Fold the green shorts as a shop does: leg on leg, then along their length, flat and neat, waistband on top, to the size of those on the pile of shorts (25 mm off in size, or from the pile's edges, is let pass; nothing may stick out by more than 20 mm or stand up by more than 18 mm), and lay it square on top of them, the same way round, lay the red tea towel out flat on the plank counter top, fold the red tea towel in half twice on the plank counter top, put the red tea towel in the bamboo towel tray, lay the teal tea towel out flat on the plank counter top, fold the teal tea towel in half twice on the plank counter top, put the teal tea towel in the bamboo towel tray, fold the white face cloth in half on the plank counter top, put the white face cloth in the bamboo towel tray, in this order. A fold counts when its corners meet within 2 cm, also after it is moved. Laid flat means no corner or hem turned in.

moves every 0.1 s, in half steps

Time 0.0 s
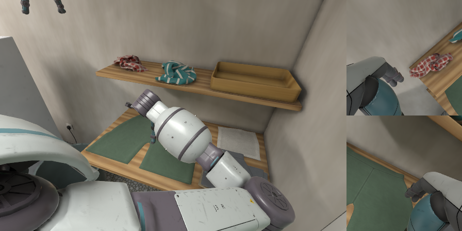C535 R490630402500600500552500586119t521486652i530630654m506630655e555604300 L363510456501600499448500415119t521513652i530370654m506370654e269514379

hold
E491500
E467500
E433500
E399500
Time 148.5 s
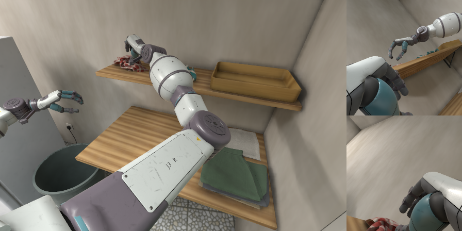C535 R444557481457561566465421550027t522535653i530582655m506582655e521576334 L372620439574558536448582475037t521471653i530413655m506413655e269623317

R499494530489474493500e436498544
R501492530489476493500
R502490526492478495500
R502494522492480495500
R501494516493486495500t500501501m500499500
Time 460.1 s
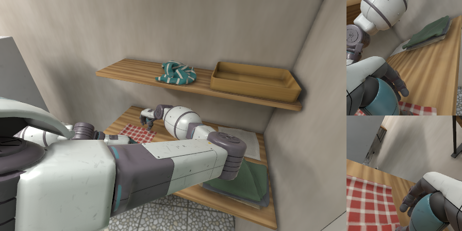C535 R460665459482596521437473573032t522532653i530584655m506584655e540594334 L447666394525596509410527466032t522468653i530416655m506416655e293629381

R498502501 L500504500
R499504503 L500506500
R499510503503500501500 L500510500502500499500
R501512502 L501512502
R501512502 L501514502
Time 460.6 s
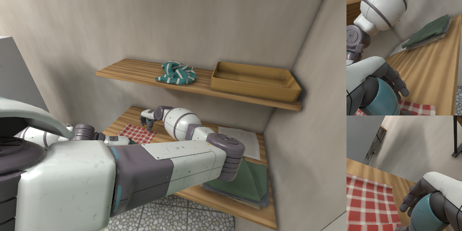C535 R460667460482596521437472572032t522532653i530584655m506584655e539596334 L447669394526596510410528466032t522468653i530416655m506416655e293630380

R501508502 L501512502
R499508503 L498510501
R500506500 L498506501
hold
R500500500
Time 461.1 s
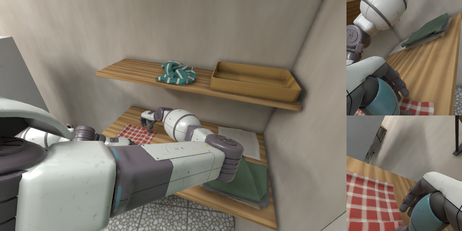C535 R460669460482596522437472572032t522532653i530584655m506584655e538597334 L447671394526596510410528466032t522468653i530416655m506416655e293631379

hold
hold
R500500500 L500502500
R500502500
R500506500 L500506500
R500508500 L500508500
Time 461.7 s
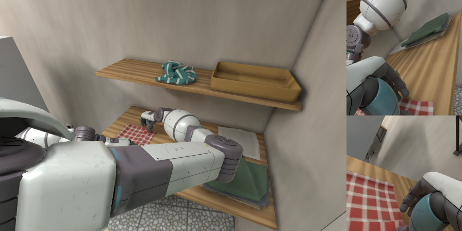C535 R460670460482596522437472572032t522532653i530584655m506584655e538597334 L447671394526596510410528466032t522468653i530416655m506416655e293631379

R500510500 L500510500
R500512500 L500510500
R499512498 L500510500
R499510498 L499508498
R500506500 L499506498
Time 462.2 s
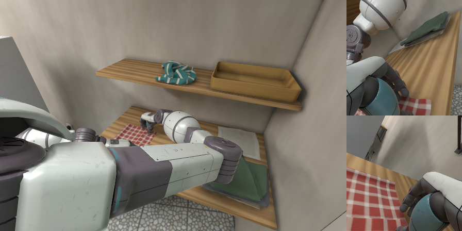C535 R460672460482596522437472572031t521533653i530584655m506584655e537598334 L446674394526596510410528466031t521467653i530416655m506416655e293631378

R500508500 L500508500
hold
hold
Lt501502500
Rt501498500
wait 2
R506506498500502500500
R515506495t501498501 Lt501503501
